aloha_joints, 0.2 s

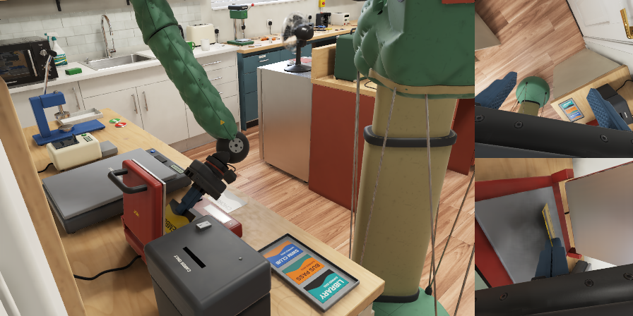R joints -3 97 -68 128 -22 -72 55, 351 -681 955, 59 -58 -57, 41 -40 82, 0. L joints 114 5 -120 72 -58 73 -123, 878 -137 1343, 0 0 -100, 0 -100 0, 110. Torso joints 926. Camera 1064 -424 1463, -88 -13 -45, -12 99 -5
[1.989, 0.087, -2.086, 1.265, -1.011, 1.283, -2.155, 1.00, -0.051, 1.687, -1.188, 2.225, -0.381, -1.257, 0.954, 0.00, 0.926]

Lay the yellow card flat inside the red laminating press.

[1.988, 0.085, -2.086, 1.263, -1.011, 1.284, -2.155, 1.00, -0.051, 1.686, -1.187, 2.224, -0.380, -1.255, 0.954, 0.36, 0.926]
